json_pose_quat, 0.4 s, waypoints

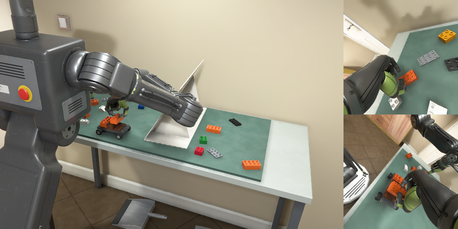R 362 -70 95, 0 -1 -100, -3 100 -1, 8, tips 18 31 107, 18 62 108, 7 45 64, -10 43 57, -21 41 52. L 569 217 50, -1 0 -100, -67 -74 0, 11, tips 18 -28 106, 17 -66 108, 6 -43 74, -10 -41 66, -21 -39 60. Base. Camera -619 -677 693, 84 30 -45, 36 -93 4
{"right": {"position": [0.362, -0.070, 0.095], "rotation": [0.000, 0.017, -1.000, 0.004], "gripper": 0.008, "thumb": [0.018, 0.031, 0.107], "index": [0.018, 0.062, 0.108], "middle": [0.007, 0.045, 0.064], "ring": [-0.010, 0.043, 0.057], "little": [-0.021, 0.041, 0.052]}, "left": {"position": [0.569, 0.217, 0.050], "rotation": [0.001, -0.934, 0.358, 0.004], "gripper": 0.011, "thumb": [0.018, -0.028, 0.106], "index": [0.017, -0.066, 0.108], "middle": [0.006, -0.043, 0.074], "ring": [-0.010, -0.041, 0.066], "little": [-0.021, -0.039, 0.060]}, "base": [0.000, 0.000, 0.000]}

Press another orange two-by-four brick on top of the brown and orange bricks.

{"right": {"position": [0.363, -0.072, 0.094], "rotation": [-0.001, 0.017, -1.000, 0.004], "gripper": 0.000, "thumb": [0.018, 0.038, 0.104], "index": [0.019, 0.056, 0.105], "middle": [0.007, 0.045, 0.063], "ring": [-0.010, 0.043, 0.056], "little": [-0.021, 0.041, 0.051]}, "left": {"position": [0.569, 0.216, 0.048], "rotation": [-0.001, -0.935, 0.356, 0.003], "index": [0.018, -0.065, 0.108], "middle": [0.006, -0.043, 0.075], "ring": [-0.010, -0.041, 0.065], "little": [-0.021, -0.039, 0.059]}}
